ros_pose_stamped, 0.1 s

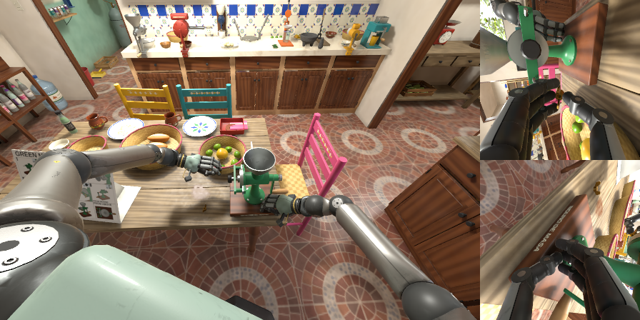R 544 70 46, 9 75 -66, 9 65 75, 0, tips 0 -5 142, 23 2 146, 0 8 148, -23 2 146. L 590 319 134, 31 -87 -38, -7 38 -92, 10, tips 0 13 144, 23 -10 145, 0 -15 147, -23 -8 145. Base. Camera 127 31 783, 63 24 -73, 36 -93 0
right_pose: {position: {x: 0.5438, y: 0.0698, z: 0.0459}, orientation: {x: 0.059, y: 0.908, z: 0.413, w: 0.023}}
right_gripper: {position: 0.0000}
right_thumb: {thumb_x: 0.0000, thumb_y: -0.0049, thumb_z: 0.1422}
right_index: {index_x: 0.0230, index_y: 0.0021, index_z: 0.1458}
right_middle: {middle_x: 0.0000, middle_y: 0.0084, middle_z: 0.1483}
right_ring: {ring_x: -0.0230, ring_y: 0.0023, ring_z: 0.1455}
left_pose: {position: {x: 0.5898, y: 0.3185, z: 0.1343}, orientation: {x: -0.115, y: 0.823, z: -0.545, w: 0.111}}
left_gripper: {position: 0.0100}
left_thumb: {thumb_x: 0.0000, thumb_y: 0.0131, thumb_z: 0.1439}
left_index: {index_x: 0.0230, index_y: -0.0096, index_z: 0.1452}
left_middle: {middle_x: 0.0000, middle_y: -0.0146, middle_z: 0.1469}
left_ring: {ring_x: -0.0230, ring_y: -0.0078, ring_z: 0.1449}
base: {forward: 0.0000, left: 0.0000, turn_left: 0.000}

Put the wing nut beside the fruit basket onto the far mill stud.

right_pose: {position: {x: 0.5429, y: 0.0694, z: 0.0389}, orientation: {x: 0.058, y: 0.905, z: 0.420, w: 0.021}}
right_thumb: {thumb_x: 0.0000, thumb_y: -0.0080, thumb_z: 0.1432}
right_index: {index_x: 0.0230, index_y: 0.0025, index_z: 0.1460}
right_middle: {middle_x: 0.0000, middle_y: 0.0045, middle_z: 0.1470}
right_ring: {ring_x: -0.0230, ring_y: 0.0027, ring_z: 0.1457}
left_pose: {position: {x: 0.5891, y: 0.3108, z: 0.1513}, orientation: {x: -0.127, y: 0.746, z: -0.641, w: 0.128}}
left_gripper: {position: 0.0000}
left_thumb: {thumb_x: 0.0000, thumb_y: 0.0063, thumb_z: 0.1410}
left_index: {index_x: 0.0230, index_y: -0.0073, index_z: 0.1442}
left_middle: {middle_x: 0.0000, middle_y: -0.0054, middle_z: 0.1437}
left_ring: {ring_x: -0.0230, ring_y: -0.0060, ring_z: 0.1439}
